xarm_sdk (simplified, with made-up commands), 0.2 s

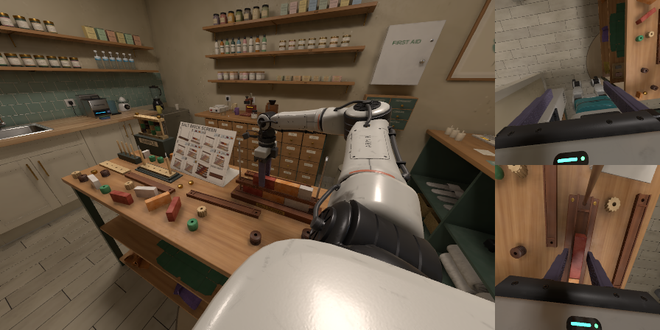R 319 -649 120, 0 0 -100, 0 -100 0, 47. L 363 85 492, 0 0 -100, 0 -100 0, 128. Base. Head -63 29. Camera 111 -81 524, 40 -78 -48, -89 -45 0
right.set_servo_cartesian([319.2, -649.4, 119.5, 180.0, -0.1, -0.3])
right.set_gripper_position(310)
left.set_servo_cartesian([363.1, 84.5, 491.9, 180.0, 0.0, 0.0])
left.set_gripper_position(850)
base.move(0.0, 0.0, 0.0)
head.move(-62.9, 28.6)

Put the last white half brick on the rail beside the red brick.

right.set_servo_cartesian([319.2, -649.4, 132.5, 179.9, 0.0, -0.3])
left.set_servo_cartesian([363.0, 84.6, 491.9, 180.0, 0.0, 0.0])
